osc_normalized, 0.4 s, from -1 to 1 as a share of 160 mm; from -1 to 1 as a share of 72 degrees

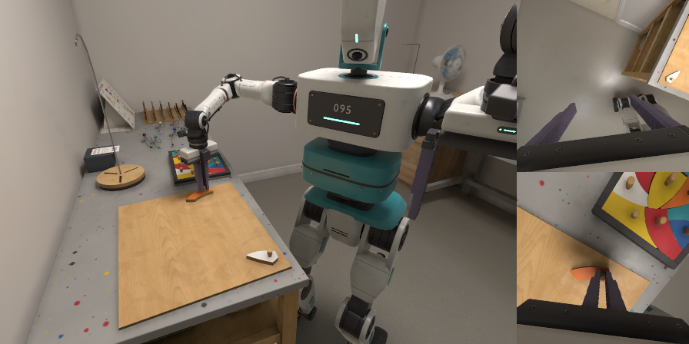R 267 -455 37, 0 0 -100, -99 10 0, 12. L 409 318 310, 0 0 -100, 0 -100 0, 128. Base. Camera 850 295 573, -69 -57 -46, -63 78 -2

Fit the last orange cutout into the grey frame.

[-0.016, -0.024, 0.270, 0.000, 0.000, -0.014, 1.00, 0.000, 0.000, 0.000, 0.000, 0.000, 0.000, -1.00, 0.000, 0.000, 0.000]
